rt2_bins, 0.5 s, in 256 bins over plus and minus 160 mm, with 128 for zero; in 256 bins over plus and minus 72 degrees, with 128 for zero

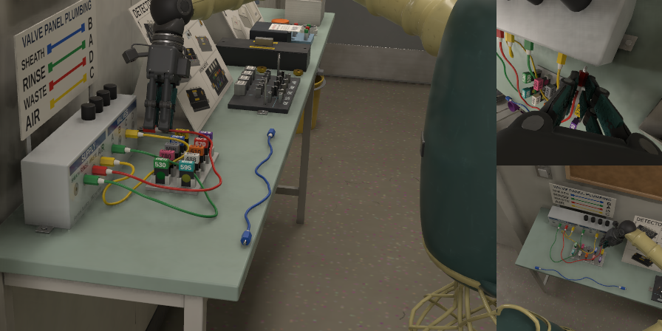R 709 -121 71, -1 45 -89, -1 -89 -45, 14. Camera 295 1387 628, 14 -91 -38, -99 -17 4

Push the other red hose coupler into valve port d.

0 133 129 131 128 128 128 255
